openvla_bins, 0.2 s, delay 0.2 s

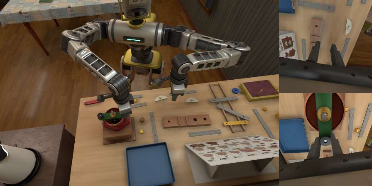R -66 90 704, 4 57 82, -30 -77 56, 27. L 165 11 724, 4 57 82, -1 -82 57, 29. Base. Camera 827, -4 -57 -82

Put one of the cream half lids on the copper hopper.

128 128 128 130 143 149 0 128 128 128 128 128 128 67 128 128 128
